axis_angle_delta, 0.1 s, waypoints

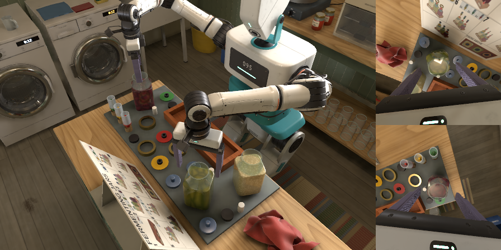R 454 -333 1084, 0 0 -100, -48 -88 0, 114. L 559 214 1072, 0 0 -100, 56 -83 0, 114. Base. Camera 887 641 1824, -40 -57 -72, -80 60 -3

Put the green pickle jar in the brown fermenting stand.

right position: 0.0 0.1 0.0; rotation: -0.27 0.03 0.96 0.6
left position: 0.0 0.2 -5.3; rotation: 0.29 -0.62 -0.72 0.6
base: 0.0 0.0 0.0
